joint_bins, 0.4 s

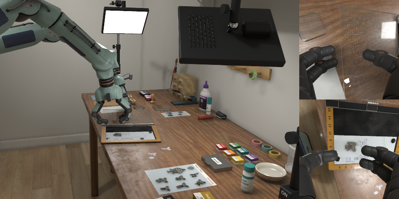R joints -49 69 -36 80 15 43 12, 657 121 71, 18 11 -98, 96 -21 16, 46, tips 0 -35 158, 15 34 160, -15 33 160. L joints 18 64 -16 49 10 64 25, 795 424 43, 29 -35 -89, -19 -93 30, 55, tips 0 40 165, 15 -38 166, -15 -37 166. Torso joints 498. Camera 404 -1084 529, 31 91 -28, 95 -32 3

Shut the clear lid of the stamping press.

127 120 127 137 127 126 126 94 128 121 136 128 133 135 128 130 134 131 129 129 115 124 151 125 87 128 128 128 128 128 128 128 127 128 128
